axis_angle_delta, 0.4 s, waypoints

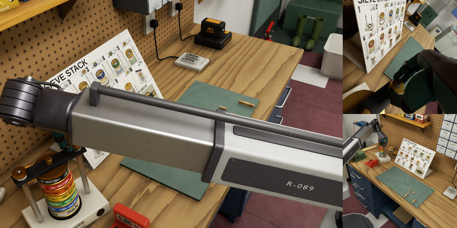R 687 228 239, 1 0 -100, 20 -98 0, 24, tips 14 27 121, 24 66 123, 6 66 123, -8 29 69, -17 30 59. Base. Camera 166 541 794, 46 -62 -64, -80 -60 0

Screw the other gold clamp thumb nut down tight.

position: 0.2 0.1 0.2; rotation: -0.03 0.11 0.99 7.4; gripper: 2.7; thumb: 0.0 -0.3 0.0; index: 0.0 0.1 0.0; middle: 0.0 0.2 0.0; ring: 0.0 0.1 0.2; little: 0.0 0.0 0.2
base: 0.0 0.1 0.0
